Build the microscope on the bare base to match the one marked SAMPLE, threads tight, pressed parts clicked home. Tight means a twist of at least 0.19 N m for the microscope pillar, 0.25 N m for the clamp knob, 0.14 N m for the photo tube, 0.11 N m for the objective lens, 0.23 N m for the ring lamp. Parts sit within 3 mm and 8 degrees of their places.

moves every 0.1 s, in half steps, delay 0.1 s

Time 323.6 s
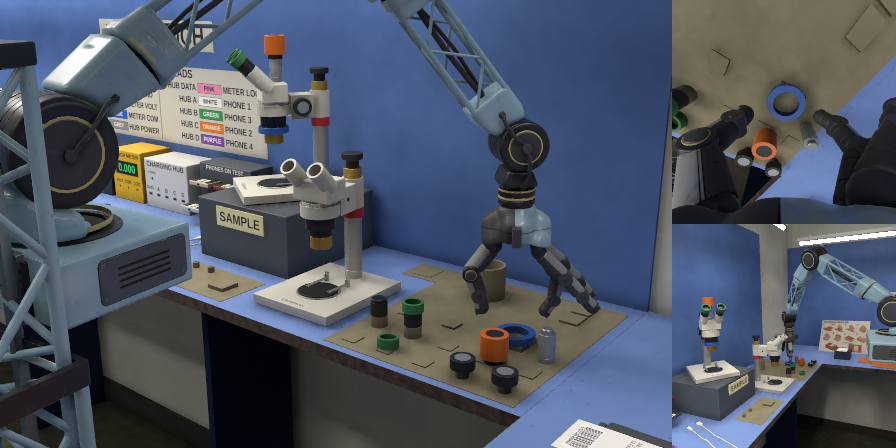C517 R574631568501600500599499483082t500446676i530624657m500552678r470625657e496476556

R502500500500500500500
hold
hold
hold
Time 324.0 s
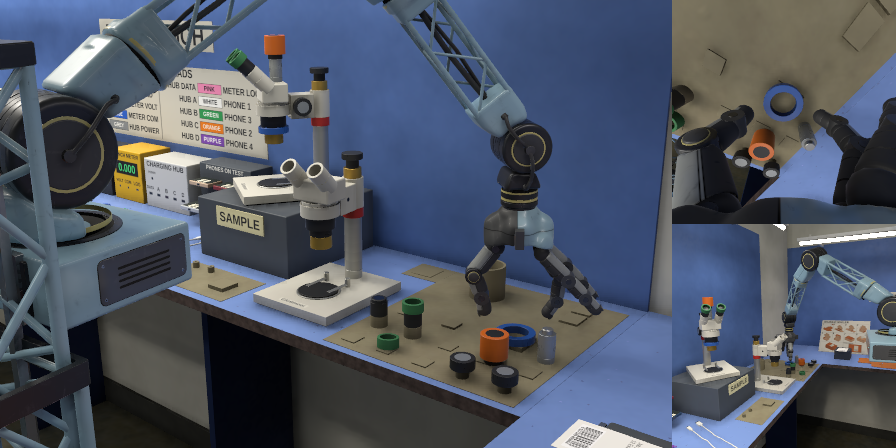C517 R574632568501600500599499483082t500446676i530624657m500552678r470625657e497477556

hold
R500512500
R500526500498500500500
R500544500
R500548500
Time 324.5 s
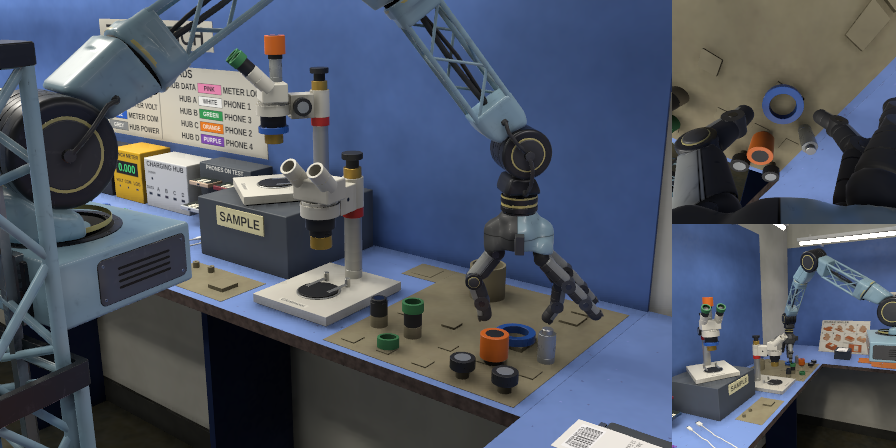C517 R575635568501600499599499483082t500446676i530624657m500552678r470625657e497479557

R499542498
R500526498500500500500
R500512500
hold
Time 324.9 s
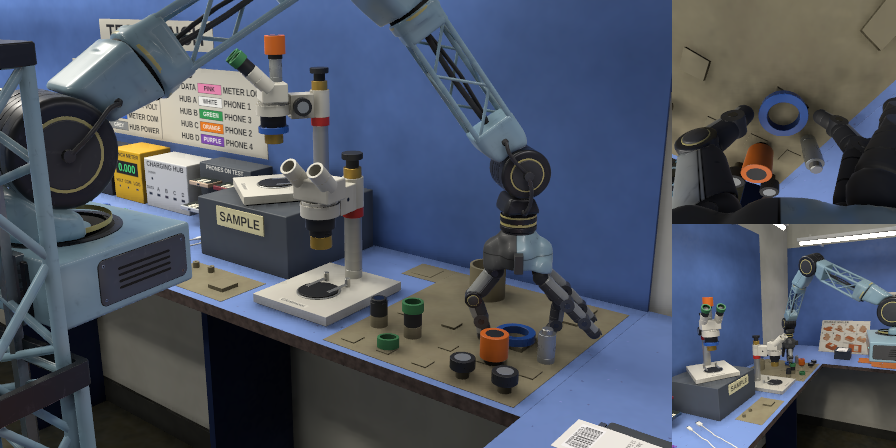C517 R575643568501600499599499483082t500446676i530624657m500552678r470625657e500484558

hold
Rt500504500m500496500
Rt500507500m500493500
Rt500510500m500490500
Rt500511500m500489500
